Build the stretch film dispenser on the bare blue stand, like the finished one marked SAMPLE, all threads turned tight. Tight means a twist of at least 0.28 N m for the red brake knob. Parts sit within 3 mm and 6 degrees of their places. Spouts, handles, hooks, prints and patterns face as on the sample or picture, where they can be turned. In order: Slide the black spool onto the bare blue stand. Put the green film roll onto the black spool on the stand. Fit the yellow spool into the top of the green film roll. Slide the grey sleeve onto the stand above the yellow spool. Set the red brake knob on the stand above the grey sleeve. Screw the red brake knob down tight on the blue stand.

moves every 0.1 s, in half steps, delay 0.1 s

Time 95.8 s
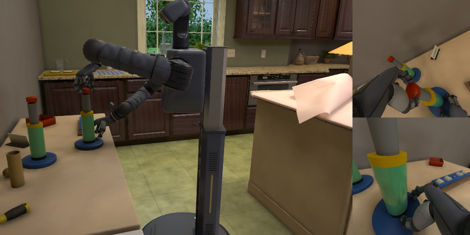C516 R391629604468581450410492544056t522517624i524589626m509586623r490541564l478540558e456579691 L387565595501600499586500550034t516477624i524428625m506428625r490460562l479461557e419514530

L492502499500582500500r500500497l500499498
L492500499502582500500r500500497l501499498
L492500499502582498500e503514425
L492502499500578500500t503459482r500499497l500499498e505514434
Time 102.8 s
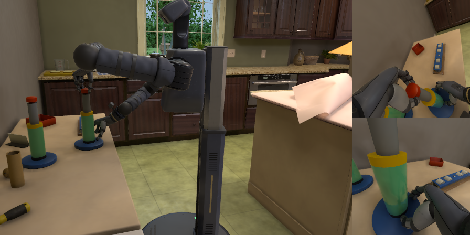C516 R391629604468581450410492544056t522517624i524589626m509586623r490541564l478540558e456579691 L387565595499600500588500452033t516477625i524429625m506428625r490459557l478459551e420519502

L492502501498546498500
L492502499500564500500
L492502499500574500500
L492502501500578500500t503457481i497522493m499521492
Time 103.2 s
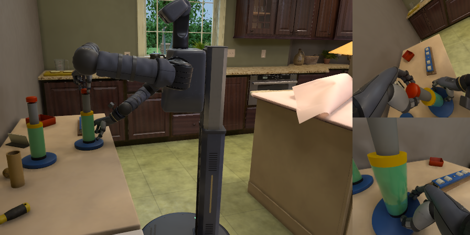C516 R391629604468581450410492544056t522517624i524589626m509586623r490541564l478540558e456579691 L387565594499600499565500424033t515477624i524429625m506428625r490457556l478458551e420522498

L492502501500578498500
L492502501500578498500
L492502501500580498500
L492502501500580500500e491526541
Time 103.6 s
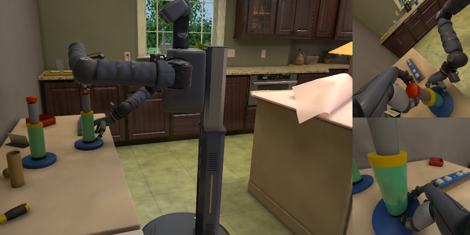C516 R391629604468581450410492544056t522517624i524589626m509586623r490541564l478540558e456579691 L387565594499600499515499401034t515477624i524429625m506428625r490457556l478458551e419530499

L494502501502576498500t503458482e489518551
L494502501500562498500
L493502503500546498500
L493502503500526500500
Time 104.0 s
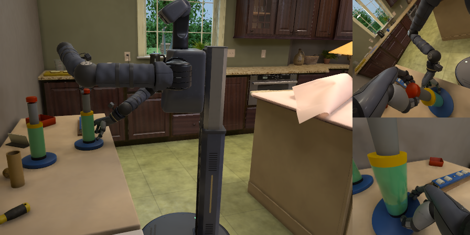C516 R391629604468581450410492544056t522517624i524589626m509586623r490541564l478540558e456579691 L387565594499600500466500406034t515477625i524429625m506428625r490457556l478458551e417535508

hold
hold
L494504501
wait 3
Lt502464486i497519494m500518493
Lt501484496i499508498m500508498
Lt500501500i500499500m500499500
Lt500502500i500498500m499498500
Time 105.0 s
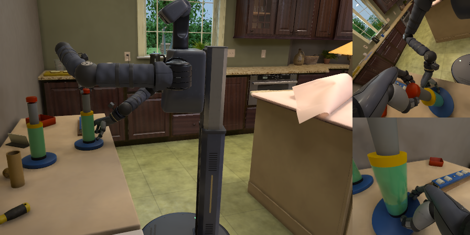C516 R391629604468581450410492544056t522517624i524589626m509586623r490541564l478540558e456579691 L387565594499600500459500409034t515478624i524429625m507428625r490457556l478458551e417535511

Lt500502500i500497500m500497500
Lt500503500i500496500m500496500
Lt500508499i500493500m500493500r500501504l500502503
Lt500506500i500495500m500496500
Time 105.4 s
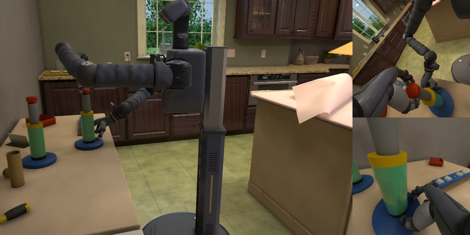C516 R391629604468581450410492544056t522517624i524589626m509586623r490541564l478540558e456579691 L387565594499600500459500409041t515481625i524425625m506425625r490457556l478458551e417535511

Lt500502500i500499500m500500499r500502507l501502506
L496502501500488498500m500502500l500500504
L496500501500470498500t500498500r500500504l500500502
L494502499500442500500r500500502l500500502
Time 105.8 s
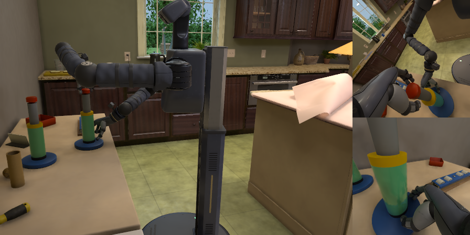C516 R391629604468581450410492544056t522517624i524589626m509586623r490541564l478540558e456579691 L387565595499600500462500408049t515486624i524422625m506422625r490459562l478460556e417535510

L496502499500416500500t500499500r500500502
L496502499500404500500e514462444
L496502501500404500500r500500502l500500501
L496502501502406498500
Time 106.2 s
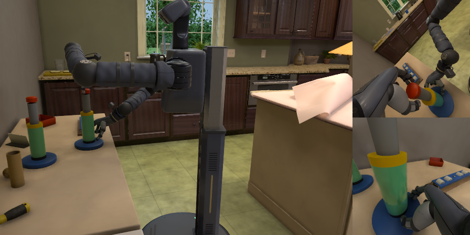C516 R391629604468581450410492544056t522517624i524589626m509586623r490541564l478540558e456579691 L387565594499600499515499401047t515485624i524422625m506422625r490459565l478460558e419531499

L496502501502406498500l501500501
L496502501502404498500e501462520
L495502503500400500500
L493502503500398500500l500501501
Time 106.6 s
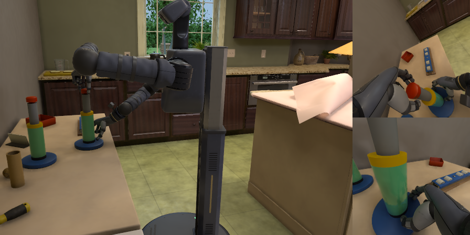C516 R391629604468581450410492544056t522517624i524589626m509586623r490541564l478540558e456579691 L387565594500600500574500433047t515484624i524422625m506422625r490459566l479460559e420522499

L493500503500396500500
L494502501500396498500
L496504499500396498500e498482595
L496504499498396498500
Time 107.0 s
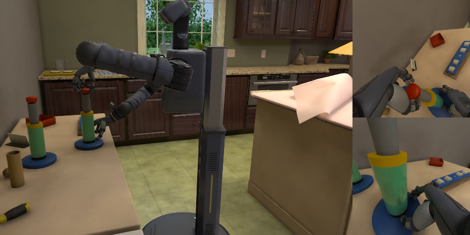C516 R391629604468581450410492544056t522517624i524589626m509586623r490541564l478540558e456580691 L387565595500600500600500502047t515484624i524422625m506422625r490459566l479461560e419516514

L496502501498396498500
L498504502498404498500e509502589
L496504501498422500500
L496502499500446500500e508500546
